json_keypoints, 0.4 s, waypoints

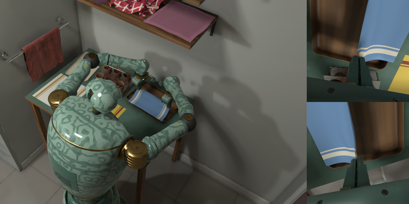R 613 -104 90, 7 0 -100, 100 -1 7, 2. L 617 130 89, 8 9 -99, -100 2 -8, 2. Base. Camera -459 -638 1455, 57 34 -75, 59 -80 8
{"right": {"points": [604.9, -103.9, 209.4, 602.6, -103.7, 89.0, 624.3, -104.0, 90.5]}, "left": {"points": [607.7, 119.2, 207.8, 606.0, 130.4, 87.8, 627.7, 130.0, 89.5]}, "base": [0.0, 0.0, 0.000]}

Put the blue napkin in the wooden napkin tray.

{"right": {"points": [642.8, -105.0, 171.2, 648.0, -104.7, 50.9, 667.9, -105.0, 53.4]}, "left": {"points": [645.3, 114.8, 168.7, 651.5, 129.3, 49.3, 671.3, 128.9, 51.9]}}
